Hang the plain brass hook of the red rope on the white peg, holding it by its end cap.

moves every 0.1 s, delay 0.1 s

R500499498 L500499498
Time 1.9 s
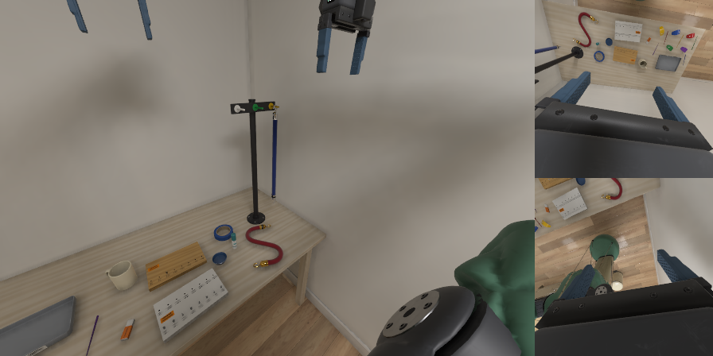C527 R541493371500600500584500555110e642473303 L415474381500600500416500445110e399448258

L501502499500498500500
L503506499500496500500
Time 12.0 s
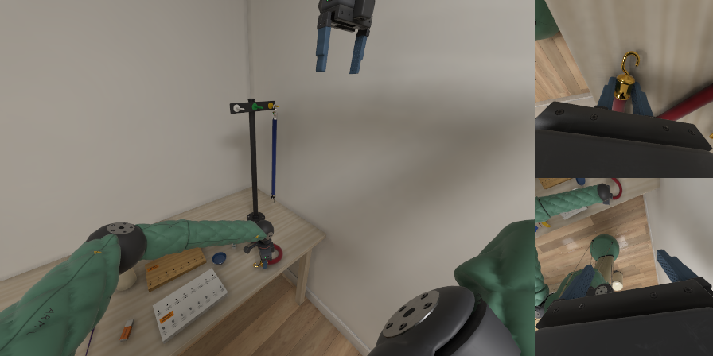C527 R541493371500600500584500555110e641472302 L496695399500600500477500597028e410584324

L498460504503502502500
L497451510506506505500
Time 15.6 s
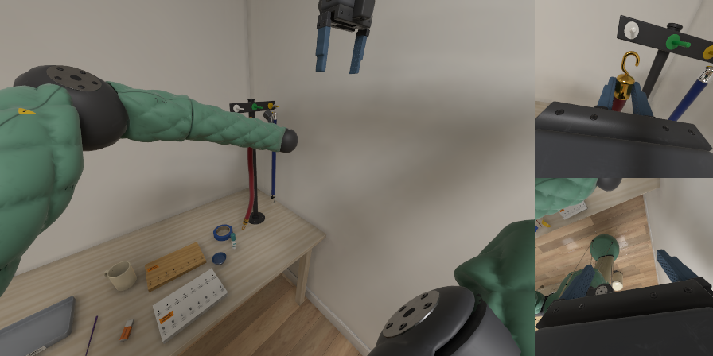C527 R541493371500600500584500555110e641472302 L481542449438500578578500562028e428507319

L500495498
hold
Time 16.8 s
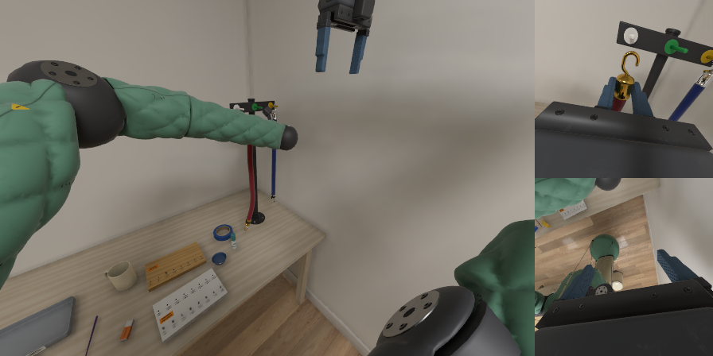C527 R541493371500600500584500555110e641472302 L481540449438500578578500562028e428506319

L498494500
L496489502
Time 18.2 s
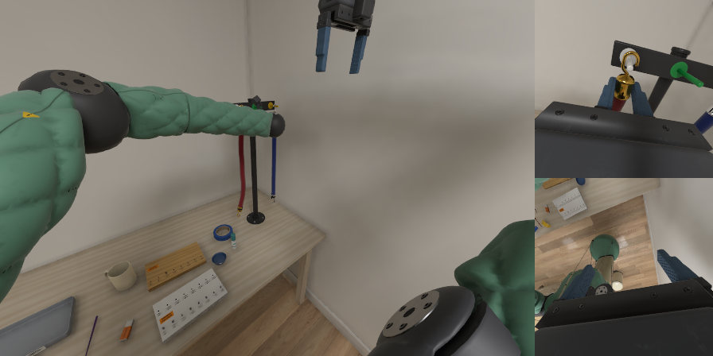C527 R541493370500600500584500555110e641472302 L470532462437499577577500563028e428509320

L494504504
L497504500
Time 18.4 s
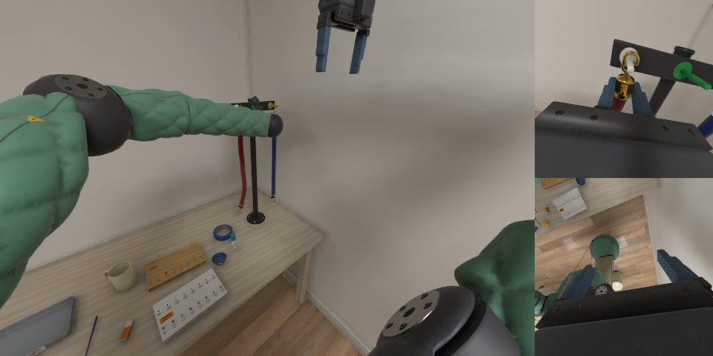C527 R541493370500600500584500555110e641472302 L468533465437500577577500563028e428511320

L499502498
hold
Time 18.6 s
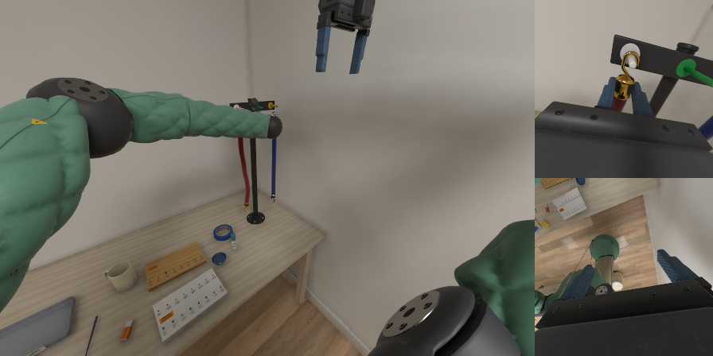C527 R541493370500600500584500555110e641472302 L469534465437499578578500563028e428511320

hold
hold
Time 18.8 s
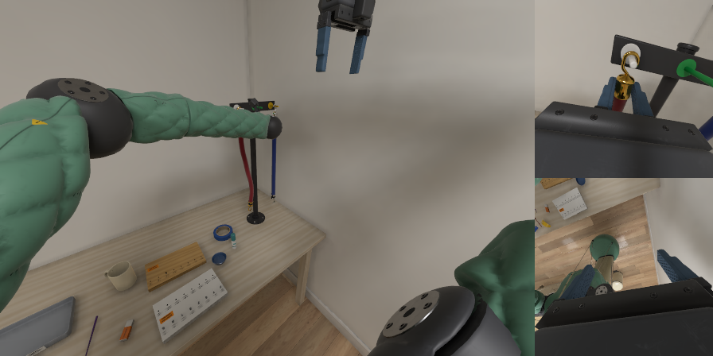C527 R541493370500600500584500555110e641472302 L468534465437499578578500563028e428511321

hold
L500499498500500500537
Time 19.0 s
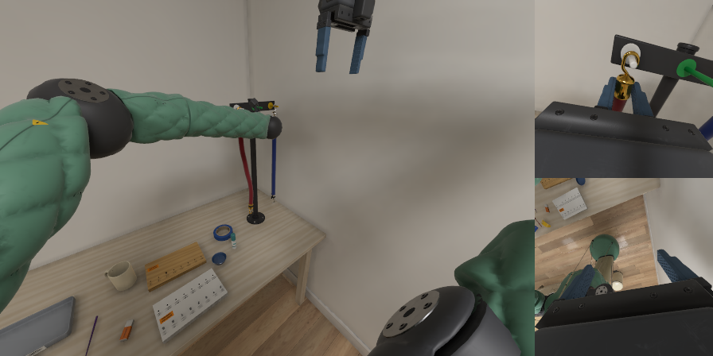C527 R541493371500600500584500555110e641472302 L468534465437499578578500563028e428511321

hold
hold
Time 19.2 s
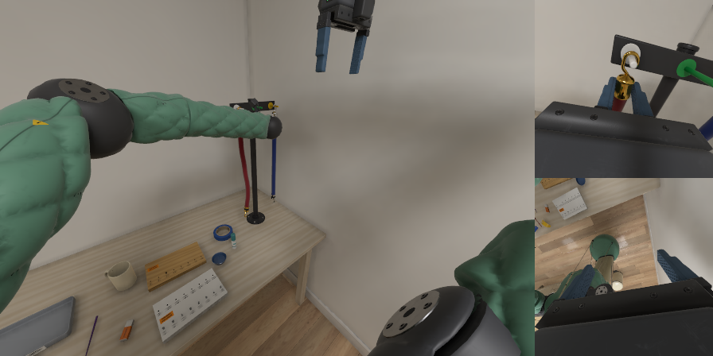C527 R541493371500600500584500555110e641472302 L468534465437499577577500563028e428511321

hold
hold
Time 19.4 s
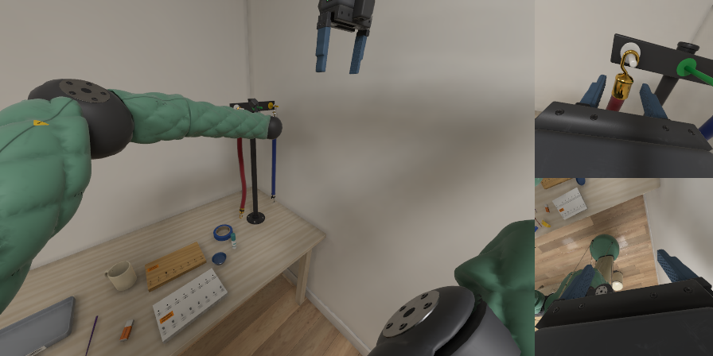C527 R541493371500600500584500555110e641472302 L469534465437499578578500563065e428511321

hold
L501498495
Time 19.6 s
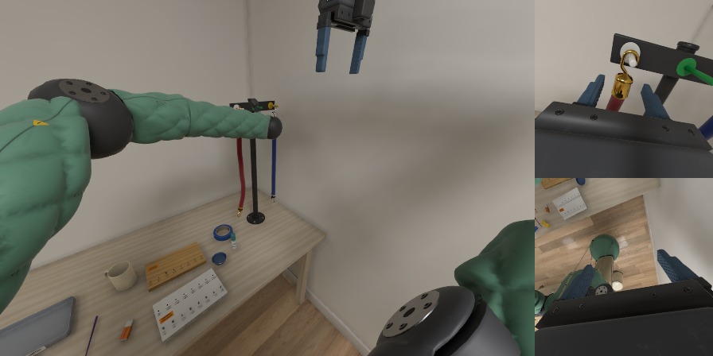C527 R541493371500600500584500555110e641472302 L469534465437499578578500563065e428511321

L505498490
L511498483
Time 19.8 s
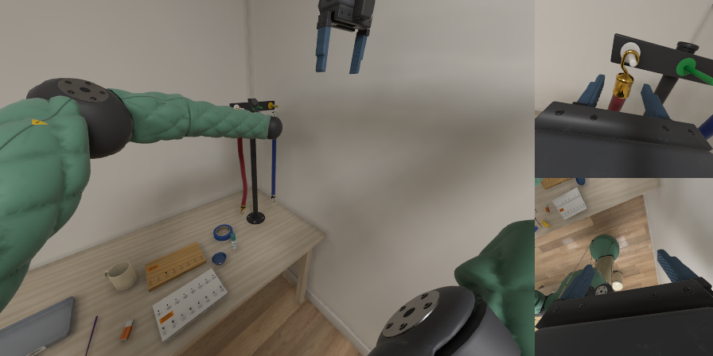C527 R541493371500600500584500555110e641472302 L469534464437499578578500563065e428511321

L517498476e508496499
L523498471
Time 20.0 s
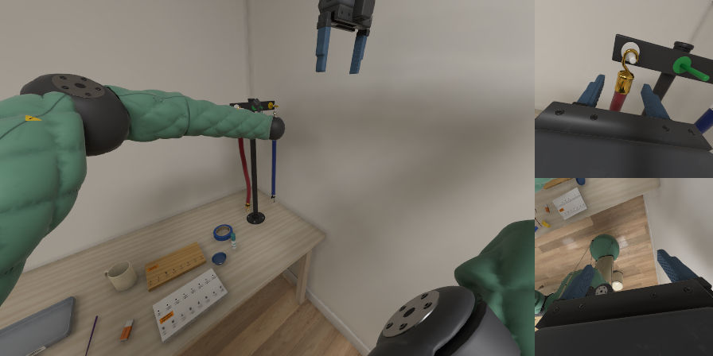C527 R541493370500600500584500555110e641472302 L473534459437499578578500563065e428508319

L525498468
L525498468
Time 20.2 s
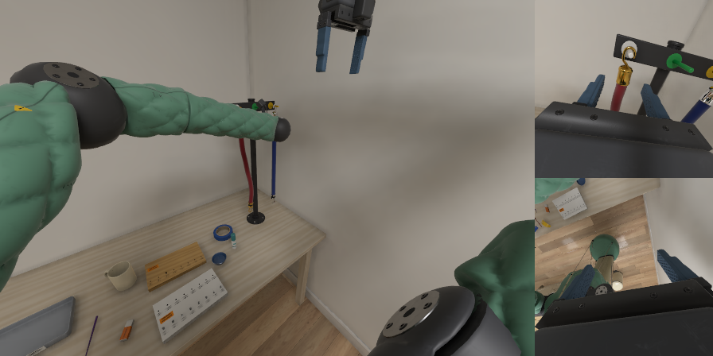C527 R541493370500600500584500555110e641472302 L478534453437499578578500563065e428505318

L523499469
L520499473
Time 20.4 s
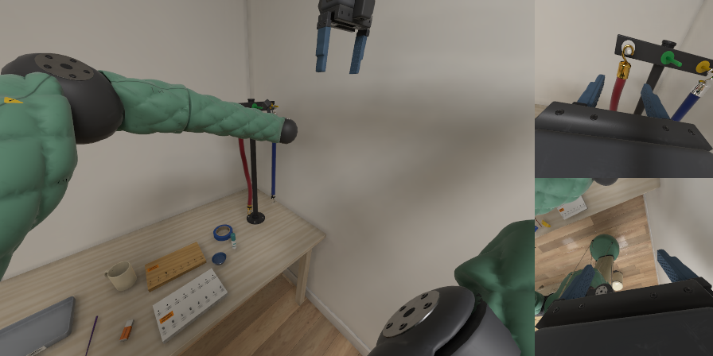C527 R541493371500600500584500555110e641472302 L482534448437499578578500563065e428504318

L514499480
L508498488
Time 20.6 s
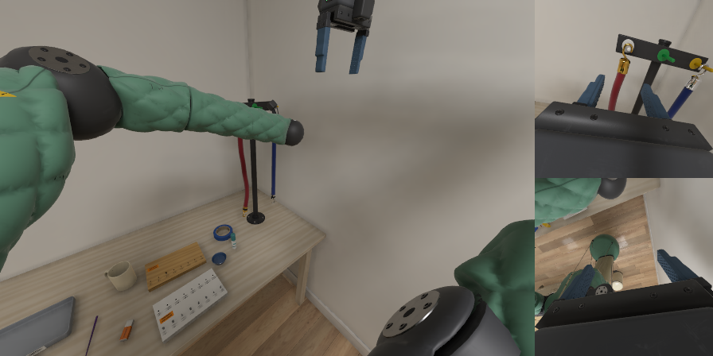C527 R541493371500600500584500555110e641472302 L486534443437499578578500563065e429503317

L503498494
hold
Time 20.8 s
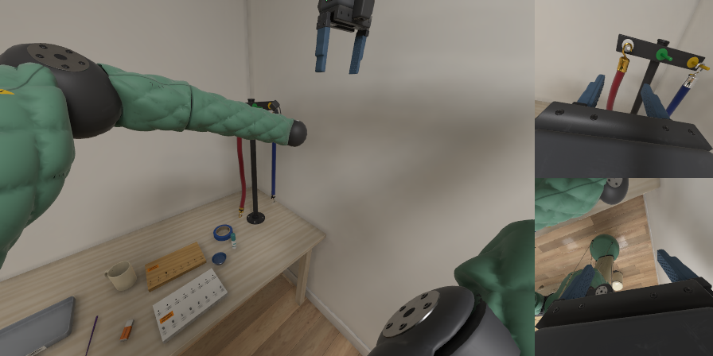C527 R541493371500600500584500555110e641472302 L487534442437499578578500563065e429502317

hold
hold
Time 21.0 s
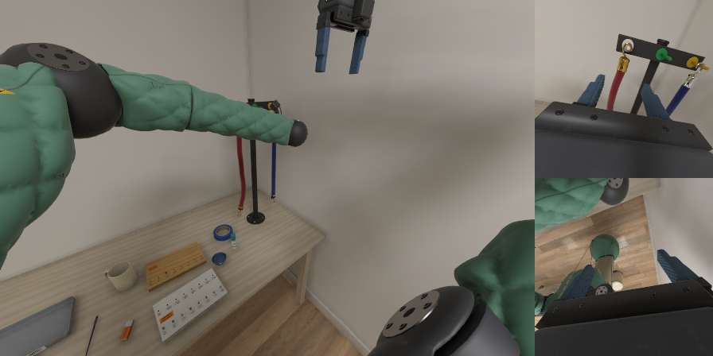C527 R541493371500600500584500555110e641472302 L487534442437499578578500563065e429502317

hold
hold
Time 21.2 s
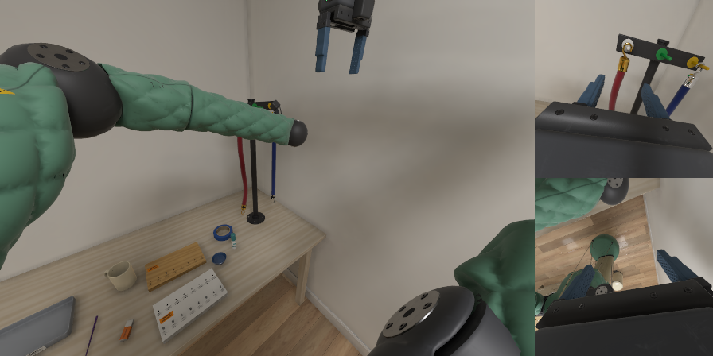C527 R541493371500600500584500555110e641472302 L487534442437499578578500563065e429502317

hold
hold
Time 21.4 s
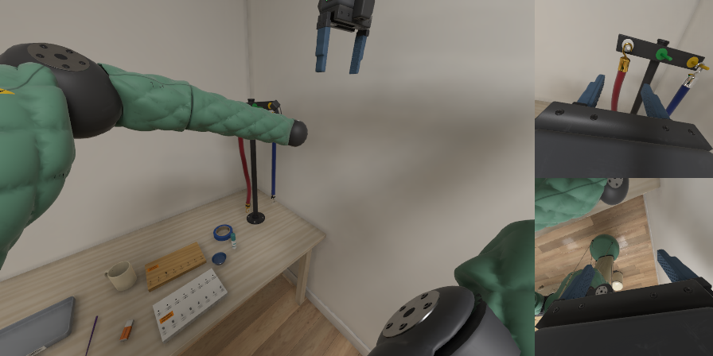C527 R541493371500600500584500555110e641472302 L487534442437499578578500563065e429502317

hold
hold
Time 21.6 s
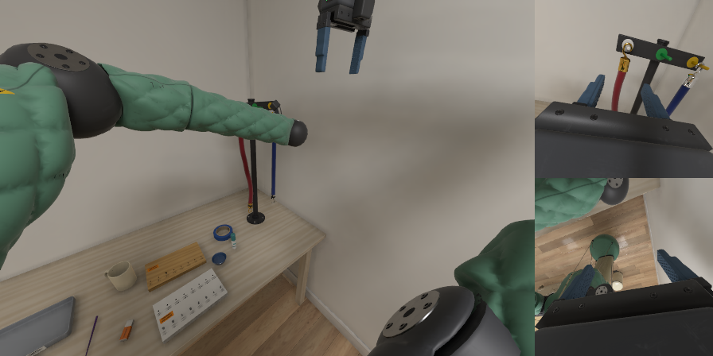C527 R541493371500600500584500555110e641472302 L487534442437499578578500563065e429502317

hold
hold
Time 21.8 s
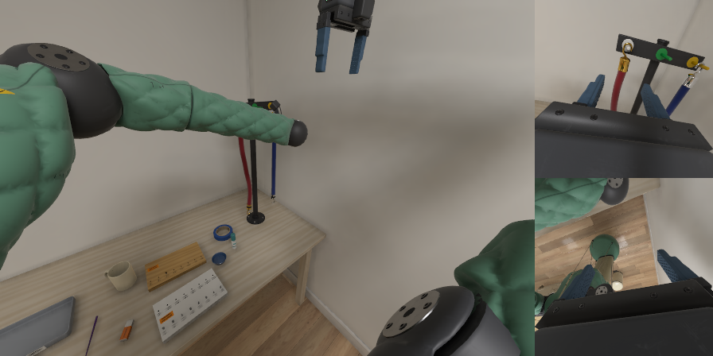C527 R541493371500600500584500555110e641472302 L487534442437499578578500563065e429502317

hold
hold
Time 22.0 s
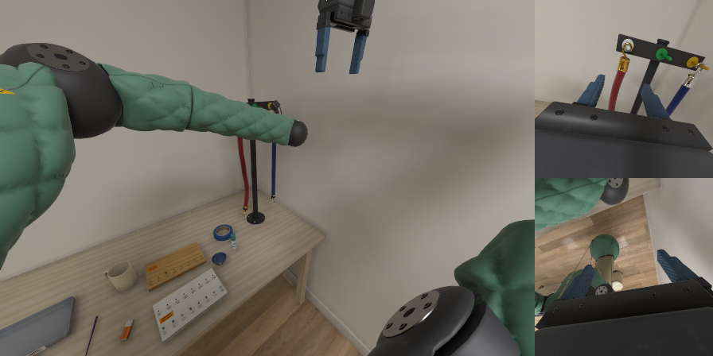C527 R541493371500600500584500555110e641472302 L487534442437499578578500563065e429502317

hold
hold
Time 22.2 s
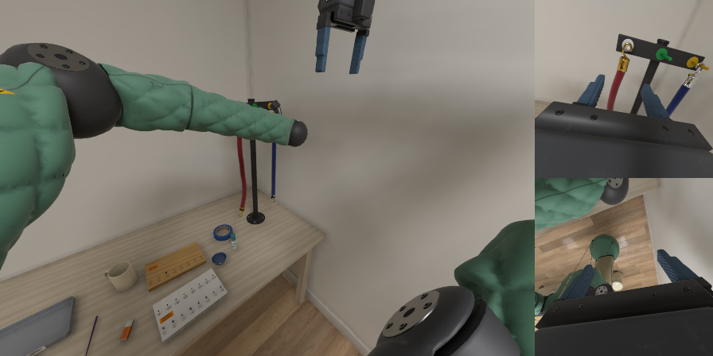C527 R541493371500600500584500555110e641472302 L487534442437499578578500563065e429502317

hold
hold
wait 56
done
